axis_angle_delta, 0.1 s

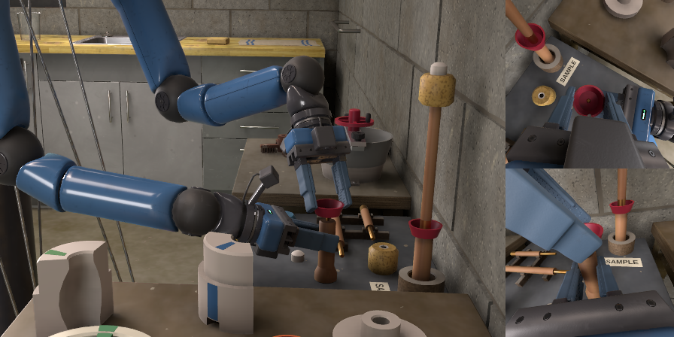R 615 -56 833, 82 51 -27, 53 -85 0, 25. L 615 -56 897, 35 -45 -82, -80 -60 -1, 49. Base. Camera 850 -1054 1244, -33 90 -28, 94 35 1

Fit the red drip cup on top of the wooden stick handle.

right position: -0.1 0.0 -0.3; rotation: -0.65 0.74 0.19 0.2; gripper: 0.0
left position: 0.1 0.0 -0.3; gripper: 4.8
base: 0.0 0.0 0.0
